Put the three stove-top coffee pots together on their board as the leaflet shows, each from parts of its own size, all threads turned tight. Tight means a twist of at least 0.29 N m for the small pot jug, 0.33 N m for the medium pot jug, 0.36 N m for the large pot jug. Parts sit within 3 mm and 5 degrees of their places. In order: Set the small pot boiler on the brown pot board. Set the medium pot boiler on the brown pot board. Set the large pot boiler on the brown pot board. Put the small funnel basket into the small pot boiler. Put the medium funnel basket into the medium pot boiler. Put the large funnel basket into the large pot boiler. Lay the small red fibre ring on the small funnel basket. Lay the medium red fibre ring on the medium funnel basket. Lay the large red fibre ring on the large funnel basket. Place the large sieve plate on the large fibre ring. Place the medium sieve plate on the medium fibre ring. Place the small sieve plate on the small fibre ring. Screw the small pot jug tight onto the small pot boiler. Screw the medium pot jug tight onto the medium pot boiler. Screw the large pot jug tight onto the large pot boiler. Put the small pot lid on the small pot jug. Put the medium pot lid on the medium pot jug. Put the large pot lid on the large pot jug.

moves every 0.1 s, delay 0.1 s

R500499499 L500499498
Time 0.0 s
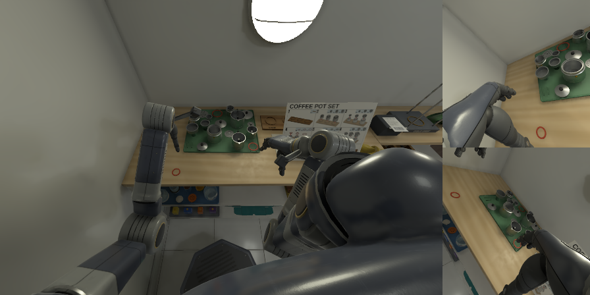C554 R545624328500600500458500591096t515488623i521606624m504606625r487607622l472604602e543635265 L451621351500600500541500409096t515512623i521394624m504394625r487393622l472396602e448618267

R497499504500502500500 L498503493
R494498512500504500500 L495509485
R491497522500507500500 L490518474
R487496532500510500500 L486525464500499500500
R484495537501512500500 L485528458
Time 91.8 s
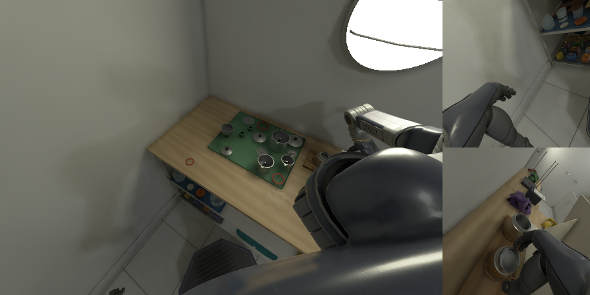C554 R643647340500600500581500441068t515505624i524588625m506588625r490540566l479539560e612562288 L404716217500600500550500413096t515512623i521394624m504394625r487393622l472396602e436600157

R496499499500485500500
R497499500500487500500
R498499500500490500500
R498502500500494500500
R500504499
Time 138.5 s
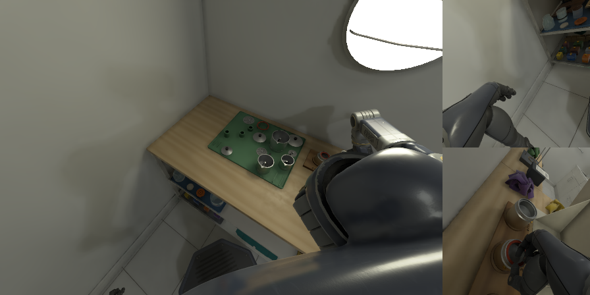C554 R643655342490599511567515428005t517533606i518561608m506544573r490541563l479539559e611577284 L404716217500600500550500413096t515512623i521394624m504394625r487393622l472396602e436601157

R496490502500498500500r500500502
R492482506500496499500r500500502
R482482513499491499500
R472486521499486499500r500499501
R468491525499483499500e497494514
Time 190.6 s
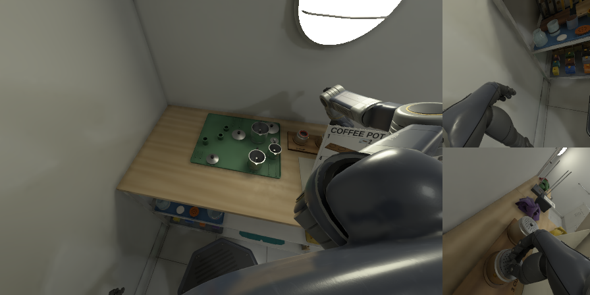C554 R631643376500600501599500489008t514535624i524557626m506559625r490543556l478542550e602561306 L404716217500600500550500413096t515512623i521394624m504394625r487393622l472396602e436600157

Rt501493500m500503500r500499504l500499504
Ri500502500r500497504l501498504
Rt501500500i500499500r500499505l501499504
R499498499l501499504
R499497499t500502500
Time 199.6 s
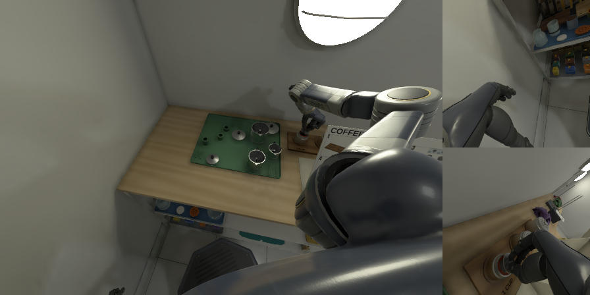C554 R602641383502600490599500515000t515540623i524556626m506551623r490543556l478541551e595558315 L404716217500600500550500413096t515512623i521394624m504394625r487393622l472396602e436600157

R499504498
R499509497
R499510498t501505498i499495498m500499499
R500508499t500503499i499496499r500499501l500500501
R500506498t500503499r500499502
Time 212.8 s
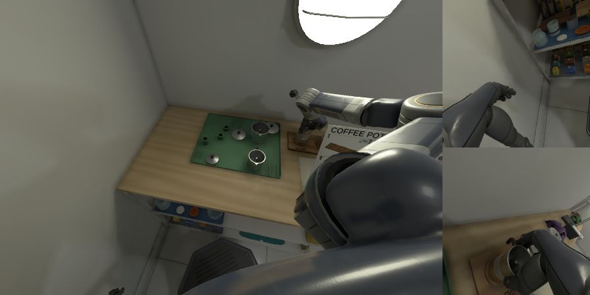C554 R602642383501600500592500540047t515513624i524575625m505574625r490543556l478542551e602556306 L404715217500600500550500413096t515512623i521394624m504394625r487393622l472396602e436600157

hold
hold
R500501499i497476493m501478492
R500503499500502500500
R499503499500512501500
R499503499500523501500e488507516
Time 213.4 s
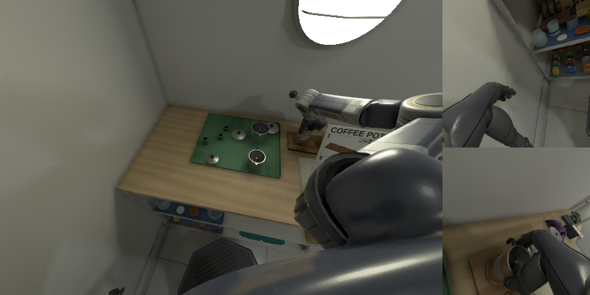C554 R602643383501600500592499539047t515513624i524575625m507574625r490543556l478542551e602556307 L405716217500600500550500413096t515512623i521394624m504394625r487393622l472396602e436600157

R499503499500529500500
R499503499500530500500
R499503499500529501500
R499503499499529501500e479512521
R499503499499530500500t508545486m498478493
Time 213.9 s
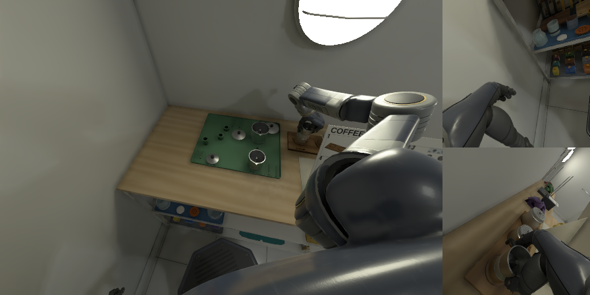C554 R603643383500600501600500490047t513513624i524575625m508575625r490543556l478542551e595562316 L405716217500600500550500413096t515512623i521394624m504394625r487393622l472396602e436600157

R499503499500530500500
R499503499500530501500
R499502499500527501500
R499499500500517500500
R499495500500504500500
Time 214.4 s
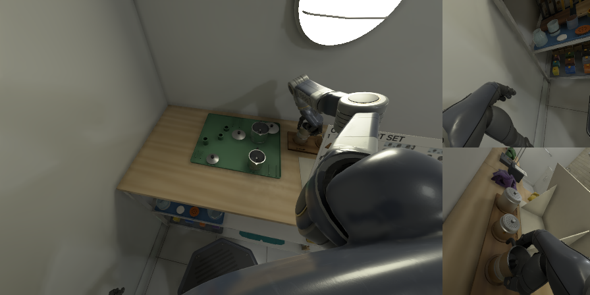C554 R602643383500600500580500440047t514513624i524575625m507574625r490543556l478542551e583568325 L405716217500600500550500413096t515512623i521394624m504394625r487393622l472396602e436600157

R500495500500489500500e511490493
R500496499501476500500e522485488
R500498499501470500500e525485483
R500498499500470501500
R499498499500470501500
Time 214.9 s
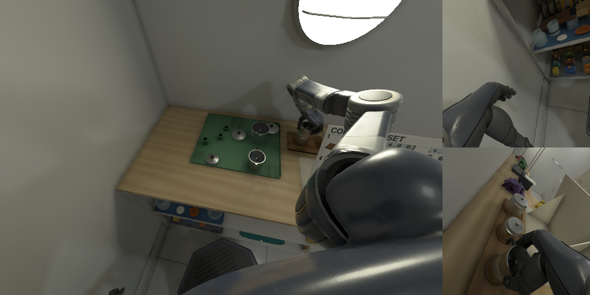C554 R602642383501600500593499462047t516512624i524575625m507574625r490543556l478542551e588564321 L404716217500600500550500413096t515512623i521394624m504394625r487393622l472396602e436600157

R499499500501470500500e521488481
R500499499501470500500
R499499499500470501500e517489481
R499498500500470501500
R500499500501472500500
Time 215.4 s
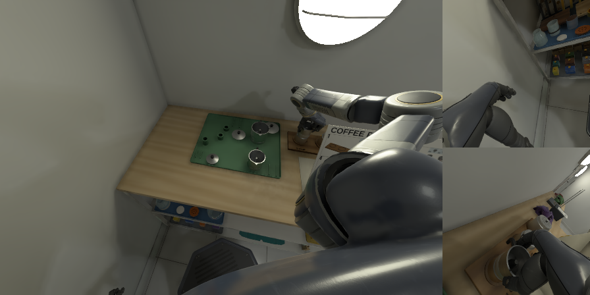C554 R602642383500600499598500519047t517512624i524575625m507574625r490543556l478542551e599558311 L404716217500600500550500414096t515512623i521394624m504394625r487393622l472396602e436600157

R500502498501483500500
R499504498500497501500
R499504499500512501500e493503510
R498503499500525500500e486506519
R498503499500530500500
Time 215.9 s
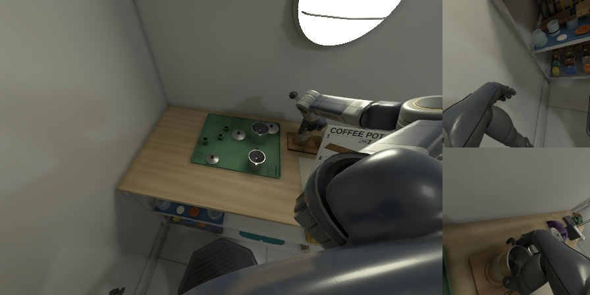C554 R602643383500600500593500538047t516512624i524575625m507574625r490543556l478542551e602557307 L404716217500600500550500413096t515512623i521394624m504394625r487393622l472396602e436600157

R499503499500531501500t504546485
R499503499500532501500
R499503499500532500500e478511522
R498503499499531500500
R498503499499531500500
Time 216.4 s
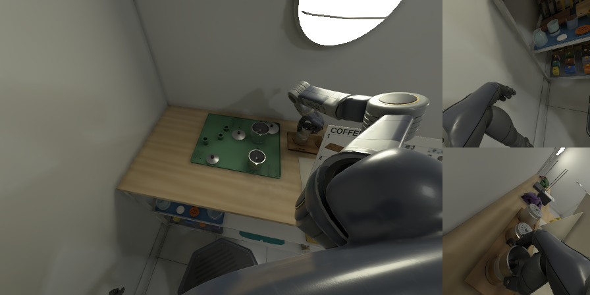C554 R603643383500600500598500481047t515513624i524575625m507574625r490543556l478542551e593563318 L405716217500600500550500413096t515512623i521394624m504394625r487393622l472396602e436600157

R499503499500532500500
R499502499500530500500
R499499499500518500500
R499495499500505500500
R500495500500489501500
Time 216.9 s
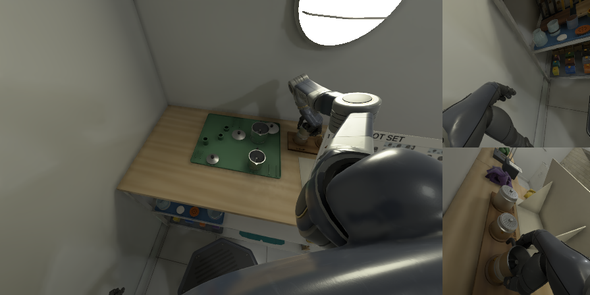C554 R602643383501600500578499437047t515513624i524575625m507574625r490543556l478542551e581569326 L405716217500600500550500413096t515512623i521394624m504394625r487393622l472396602e436600157

R500497499500476500500e521485487
R499498499501471500500
R500498499501470500500
R500498499500470501500
R499498499500470501500e521487481
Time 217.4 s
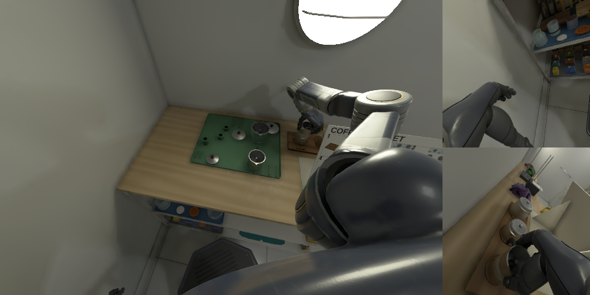C554 R602642383501600500596499473047t516513624i524575625m507574625r490543556l478542551e591563319 L404716217500600500550500413096t515512623i521394624m504394625r487393622l472396602e436600157

R500498500501470500500
R500498499501470500500
R499498499500470501500e516489480
R499499499500473500500
R499502499501483500500
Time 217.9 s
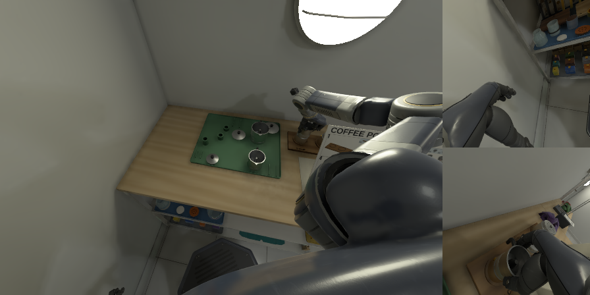C554 R602642383500600499595500531047t516513624i524575625m507574625r490543556l478542551e601557308 L404716217500600500550500413096t515512623i521394624m504394625r487393622l472396602e436600157

R499505499
R500504499
hold
hold
R499503499500513501500
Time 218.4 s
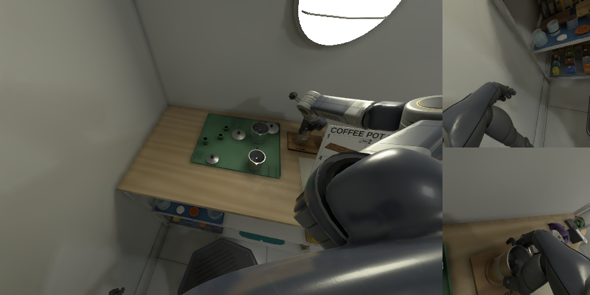C554 R602643383501600500589499545047t516513624i524575625m507574625r490543556l478542551e603557305 L405716217500600500550500413096t515512623i521394624m504394625r487393622l472396602e436600157

R499503499500526501500e486509520
R499503499499531500500
R498503499499532500500
R499503499500532500500e480513522
R499503499500532500500
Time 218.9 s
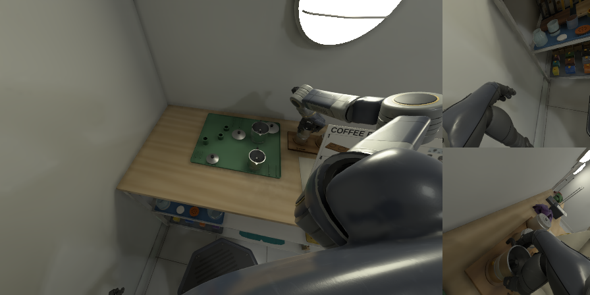C554 R603643383501600500600499505047t515513624i524575625m507574625r490543556l478542551e597560313 L405715217500600500550500413096t515512623i521394624m504394625r487393622l472396602e436600157

R499503499500531500500
R499503499500531501500
R499503499500532501500e473513521
R498502499499530500500
R498499499499518500500
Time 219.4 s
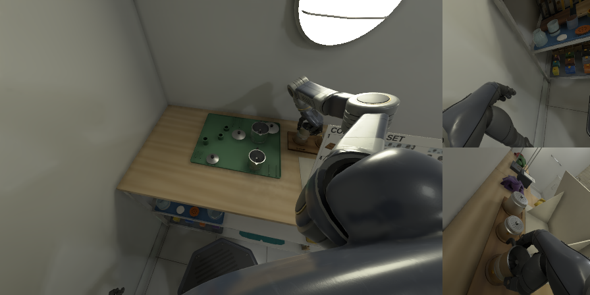C554 R602643383500600500586500449047t514513624i524575625m507574625r490543556l478542551e585567324 L405716217500600500550500413096t515512623i521394624m504394625r487393622l472396602e436600157

R499495499500505500500
R500495499501489500500
R500496499501477500500
R500498499500471501500e523486484
R500498499500470500500
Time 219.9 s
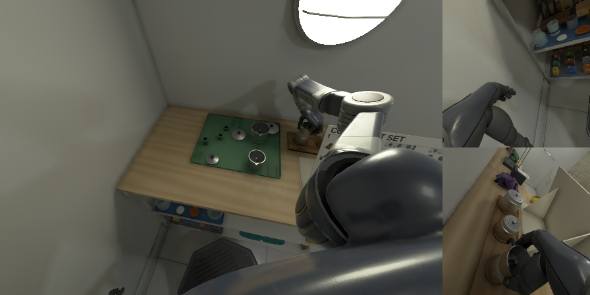C554 R602642382501600500587499452047t516513624i524575625m507574625r490543556l478542551e586566322 L404716217500600500550500413096t515512623i521394624m504394625r487393622l472396602e436600157

R499499499501470500500
R499499500501470501500
R500499500500470501500e517487481
R500499499500470500500
R499499499500470500500
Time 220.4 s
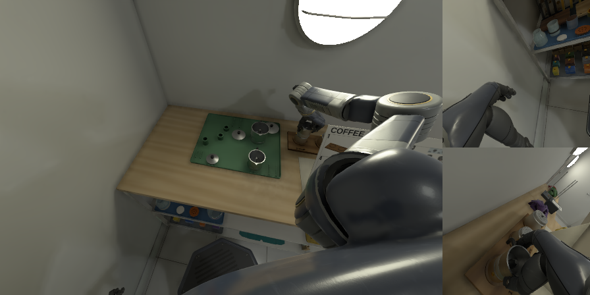C554 R602642383500600500600500508047t516513624i524575625m507574625r490543556l478542551e597559313 L404716217500600500550500413096t515512623i521394624m504394625r487393622l472396602e436600157

R499499499501472500500
R499501499501483500500
R500504499500497501500e501499498
R499504499500513501500e493504510
R499503499500525500500e487508518
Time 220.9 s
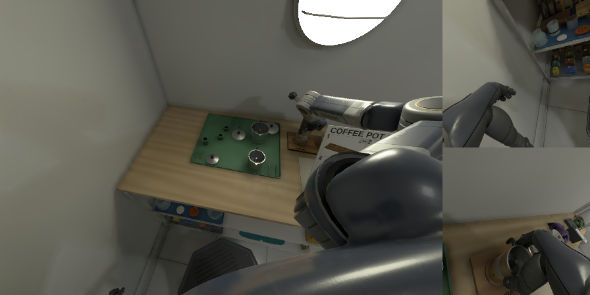C554 R602643383500600500590500544047t515513624i524575625m507574625r490543556l478542551e603557306 L404716217500600500550500413096t515512623i521394624m504394625r487393622l472396602e436600157

R499503499500530500500
R499503499500531500500
R499503499500532501500
R499503499500532501500e479512521
R499503499499531500500
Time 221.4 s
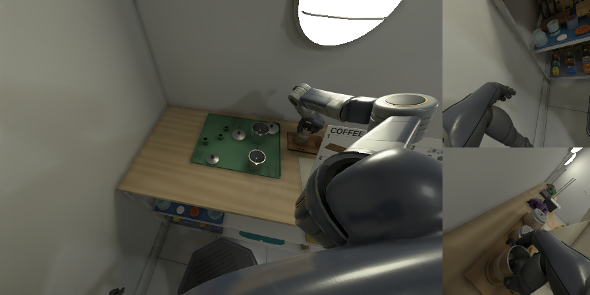C554 R603644383500600500600500493047t515513624i524575625m507574625r490543556l478542551e595562315 L405716217500600500550500413096t515512623i521394624m504394625r487393622l472396602e436600157

R499503499499531500500
R499503499500532500500
R499502499500530500500i497477494m499478491
R499499499500518500500
R499495499500505500500
